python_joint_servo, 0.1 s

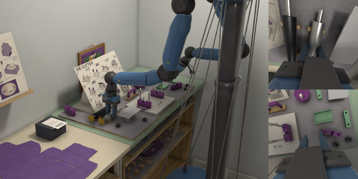R joints 1 -38 123 1 -55 -2, 307 -217 126, 50 1 -87, 0 -100 0, 38. L joints 13 5 79 0 -84 -103, 448 301 41, 0 0 -100, -100 0 0, 31. Torso joints 831. Base. Camera -625 1845 1001, 47 -79 -39, -86 -52 1
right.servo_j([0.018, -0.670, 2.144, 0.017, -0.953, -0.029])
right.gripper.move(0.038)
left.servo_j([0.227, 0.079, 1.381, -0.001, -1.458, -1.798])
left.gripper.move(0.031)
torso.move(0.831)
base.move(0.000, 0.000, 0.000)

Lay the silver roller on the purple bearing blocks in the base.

right.servo_j([0.088, -0.598, 2.121, 0.049, -1.040, -0.098])
left.servo_j([0.218, 0.059, 1.477, 0.003, -1.533, -1.776])
left.gripper.move(0.000)
